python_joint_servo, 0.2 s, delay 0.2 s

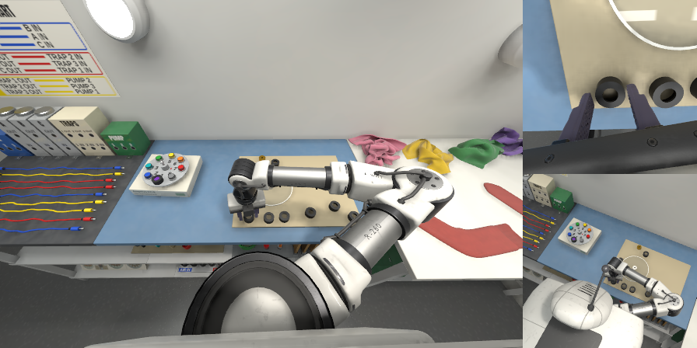R joints 64 94 -98 142 -94 82 -112, 535 34 36, 0 0 -100, 17 -98 0, 44. Torso joints 634. Base. Head -2 50. Camera 247 -3 601, 64 -2 -76, -3 -100 0
arm.servo_j([1.115, 1.633, -1.717, 2.482, -1.644, 1.435, -1.949])
arm.gripper.move(0.044)
torso.move(0.634)
base.move(0.000, 0.000, 0.000)
head.move(-0.033, 0.870)

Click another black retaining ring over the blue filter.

arm.servo_j([1.112, 1.622, -1.747, 2.477, -1.675, 1.424, -1.947])
head.move(-0.032, 0.869)
